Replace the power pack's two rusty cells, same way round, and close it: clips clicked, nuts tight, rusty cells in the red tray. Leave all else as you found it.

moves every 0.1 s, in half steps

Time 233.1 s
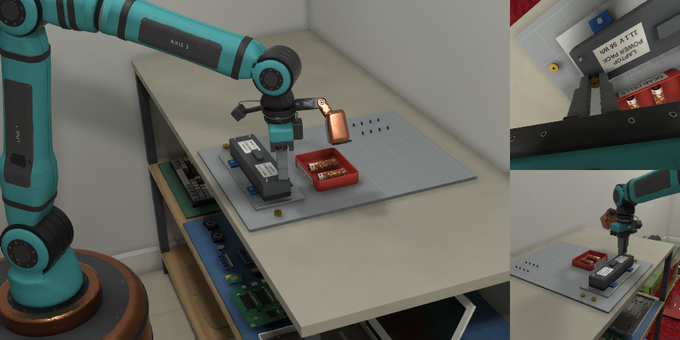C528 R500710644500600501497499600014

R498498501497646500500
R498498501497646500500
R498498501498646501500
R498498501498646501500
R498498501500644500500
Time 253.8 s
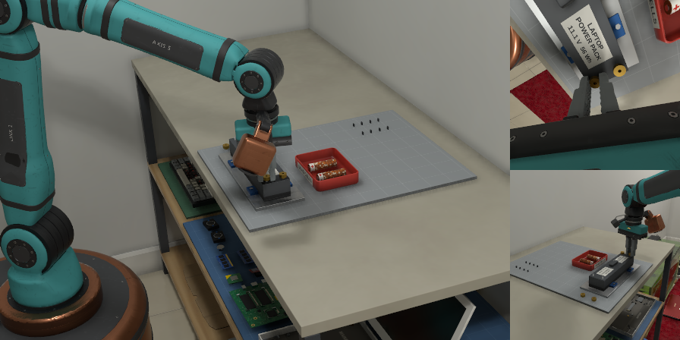C528 R492710641501600500600499496014

R498500501500646500500
R498500501500646500500
R498500501501646502500
R498500501501646502500
R498500501501646502500
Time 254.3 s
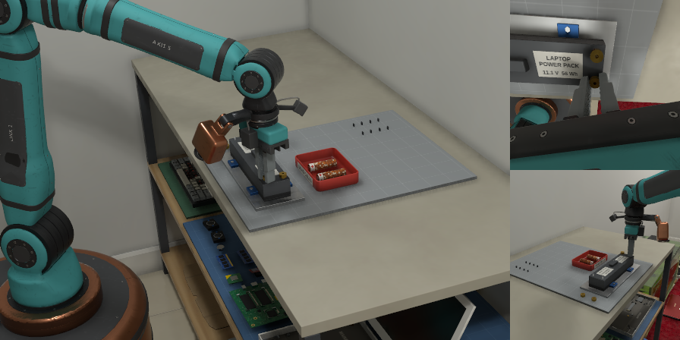C528 R492710641500600500549500413014

R498500501500624500500
R498500501500582500500
hold
hold
hold
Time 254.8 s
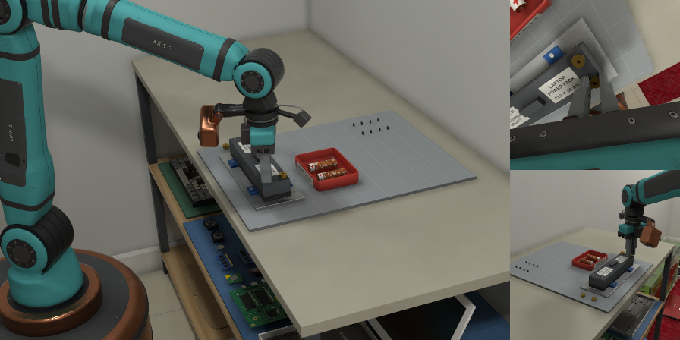C528 R492710641500600500495500400014

hold
R498498501500454500510
R498498501500410500508
R498496501500372500500
R497496502500358500500
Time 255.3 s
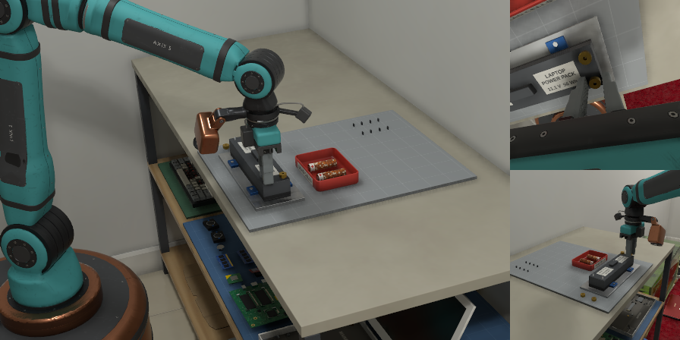C528 R492710641500600500531500405022

R497496502500356500500
R498496501500354500500
R498498501500354500500
R498498501500354500500
R498498501499354498500
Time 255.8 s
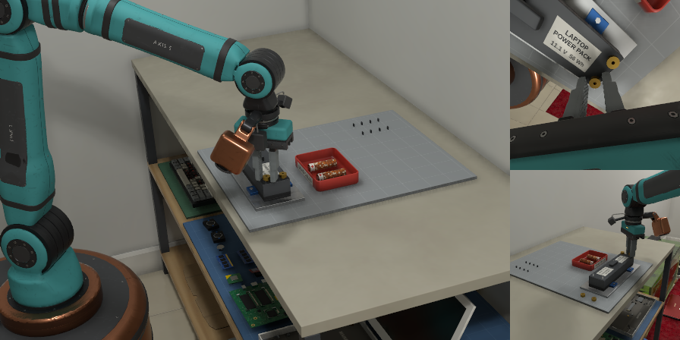C528 R492710641500600500597500476022

R498496501499356498500
R498496501499356498500
R497496502500356500500
R497498502500354500500
R498498501502354499500
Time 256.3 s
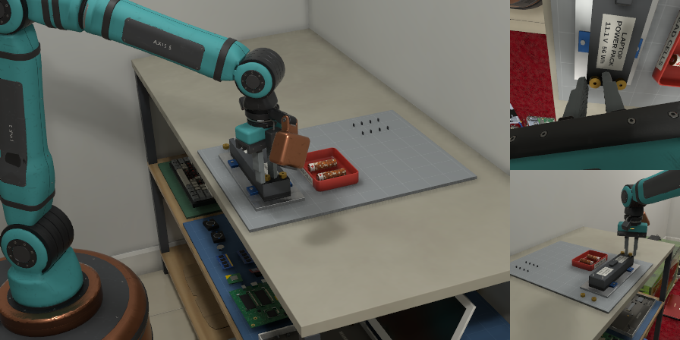C528 R492710641500600500579500562022

R498498501502354499500
R497498500502354499500
R497498500500354500500
R498496501500356500500
R498496501502356499500
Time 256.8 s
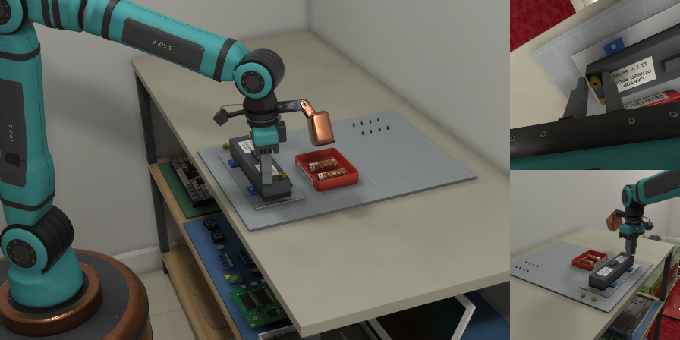C528 R492710641500600500479500598022

R498496501502356499500
R498498501502354499500
R498498501500354500500
R498498501500354500500
R498498501500354500500
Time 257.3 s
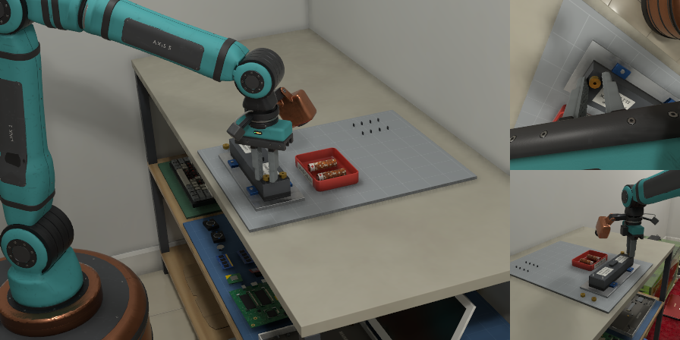C528 R492710641500600500406500534022

R498498501500354500500
R498498501500356500500
R498496501500356500500
R498496501500356500500
R498496501500396500478
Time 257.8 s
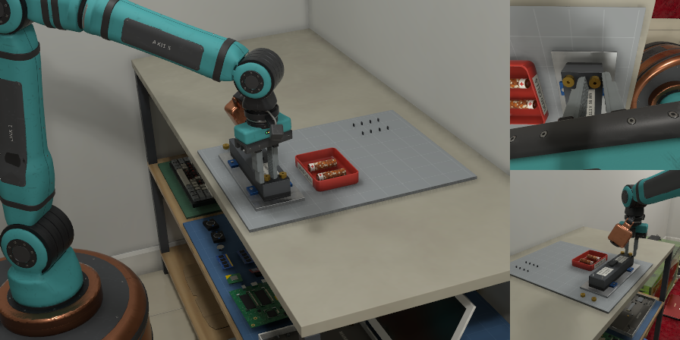C528 R492710641500600500422500438022

R498498501500482500500
R498498501500566500500
R498498501500622500500
R498498501500642500500
R498498501500648500500
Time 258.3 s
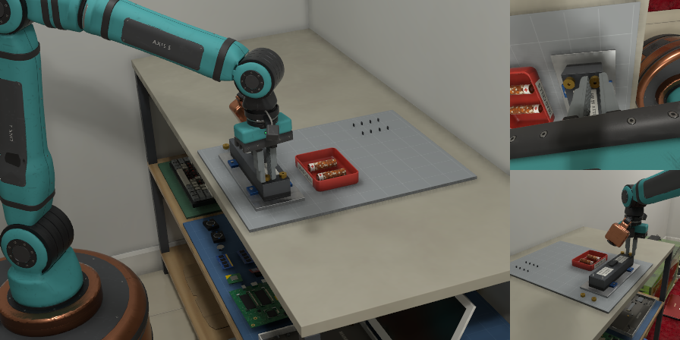C528 R492710641500600500407500464014

R498498501500650500500
R498498501500650500500
R498498501500650500500
R498498501500650500500
R498498501500650500500
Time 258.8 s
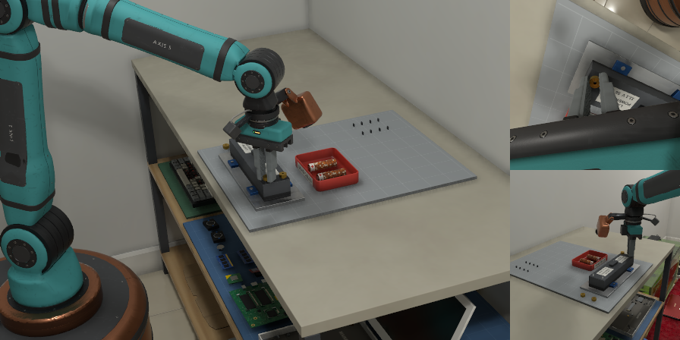C528 R492710641500600500422500563014

R498498501500648500500
R498498501500648500500
R498498501500648500500
R497498502500650500500
R497498502500650500500
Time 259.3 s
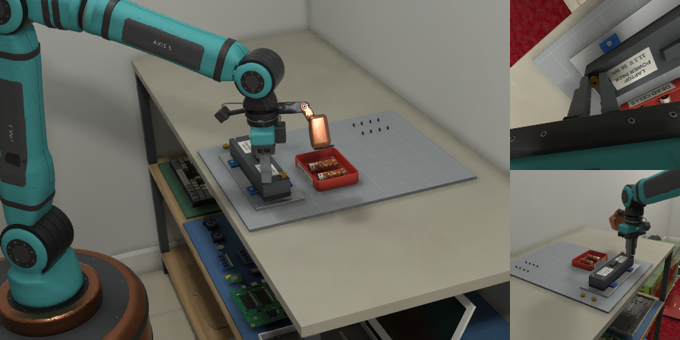C528 R492710641500600500514500599014

R497498502500650500500
R497498502500650500500
R497498502500650500500
R497498502500648500500
R497498502500648500500
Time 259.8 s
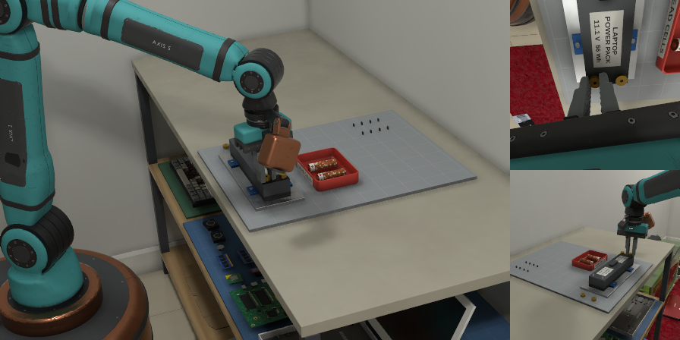C528 R492710641501600500593499537014

R497498502501648502500
R498498501501650502500
R498498501501650502500
R498498501501650502500
R498498501501650502500
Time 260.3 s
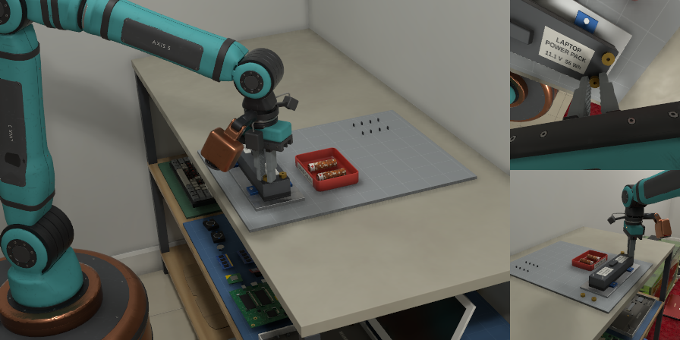C528 R492710641501600500579500439014

R498498501501650502500
R498498501501648502500
R498498501500628500500
R498498501500584500500
R498498501500542500500
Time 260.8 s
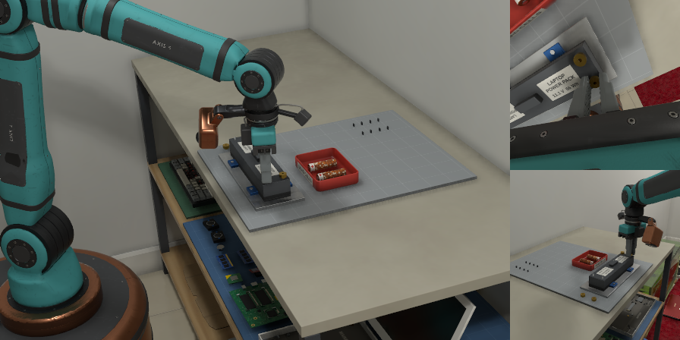C528 R492710641500600500498500400014

hold
hold
hold
R498498501500456500510
R498498501500410500508
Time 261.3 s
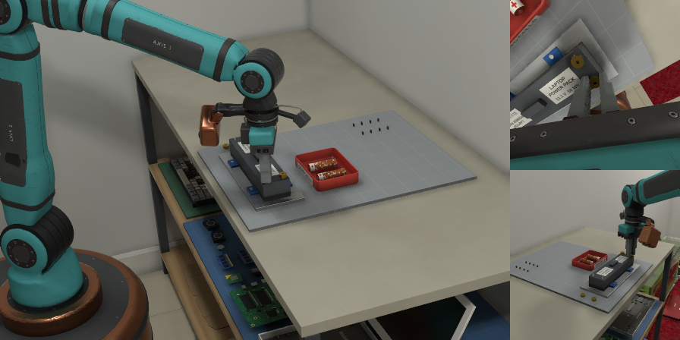C528 R492710641500600500492500400014

R498498501500372500500
R498498501500358500500
R498498501500356500500
R498498501500354500500
R497496502500354500500
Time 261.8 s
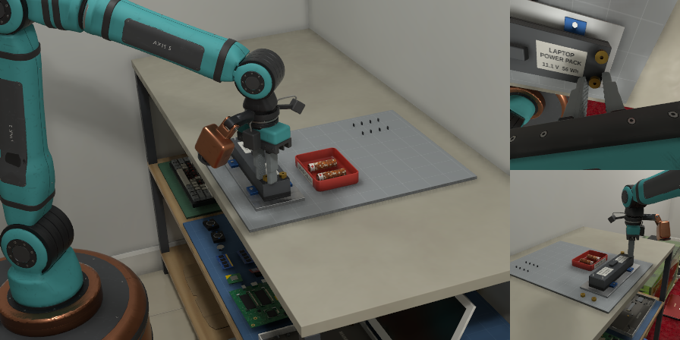C528 R492710641500600500578500437022

R497496502500354500500
R497496502499356498500
R498498501499356498500
R498498501499354498500
R498498501500354500500
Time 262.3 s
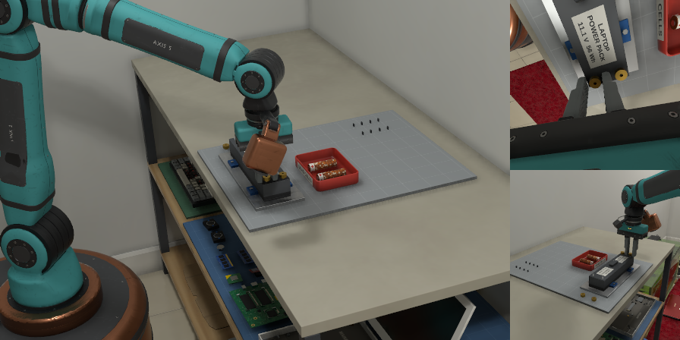C528 R492710641500600500595500532022

R498498501500354500500
R498496501502356499500
R498496501502356499500
R498496501502356499500
R498498501500354500500
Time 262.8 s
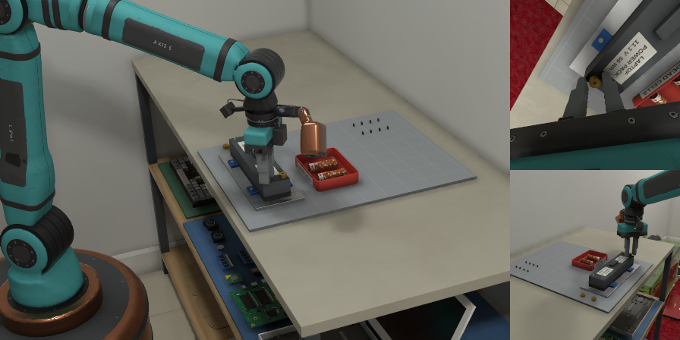C528 R492710641500600500523500597022

R498498501500354500500
R498498501502354499500
R497498502502354499500
R497498500502354499500
R497498500500356500500
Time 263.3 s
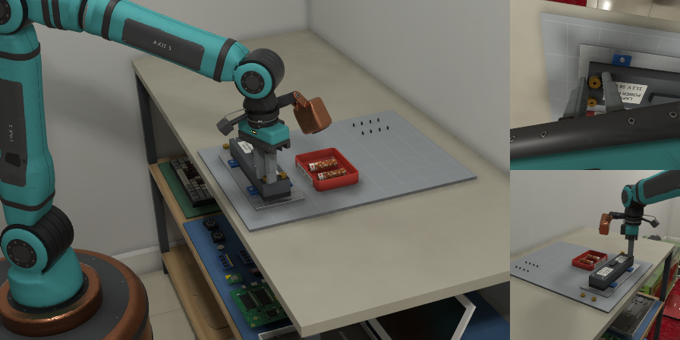C528 R492710641500600500436500577022

R498496501500356500500
R498496501500356500500
R498496501500354500500
R498498501500354500500
R498498501500354500500
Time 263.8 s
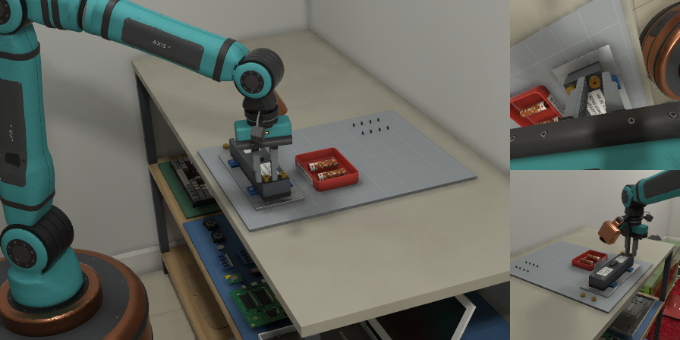C528 R492710641500600500403500477022

R498498501500354500500
R498498501500396500478
R498498501500480500500
R498498501500564500500
R498498501500620500500
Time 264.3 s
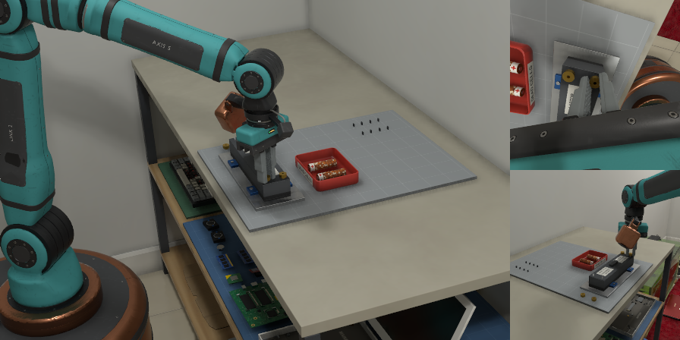C528 R492710641500600500426500433014

R498498501500640500500
R498498501500646500500
R498498501500644500500
R498498501500644500500
R498498501500644500500
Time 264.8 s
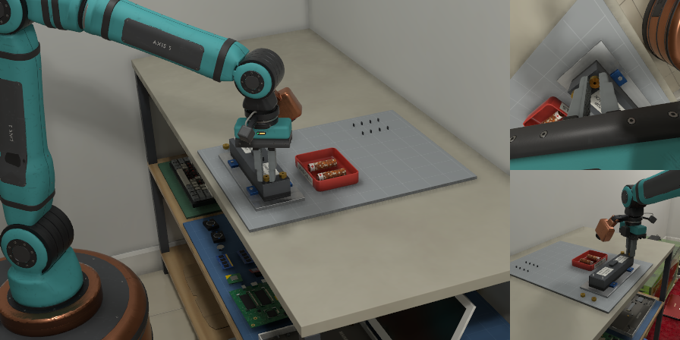C528 R492710641500600500403500525014

R498498501500646500500
R498498501500646500500
R498498501500646500500
R498498501500646500500
R498498501500646500500
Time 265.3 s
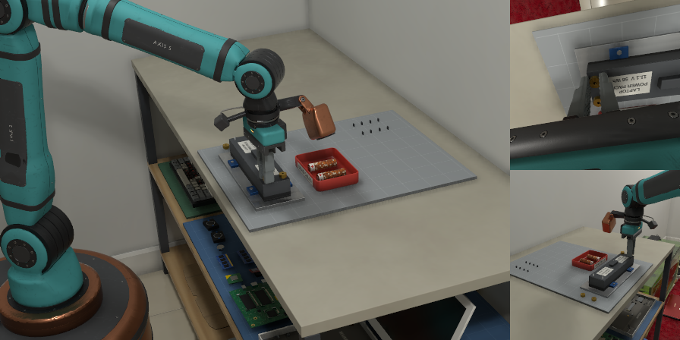C528 R492710641500600500471500596014

R498498501500646500500
R498498501500644500500
R498498501500644500500
R498498501500644500500
R498498501500646500500
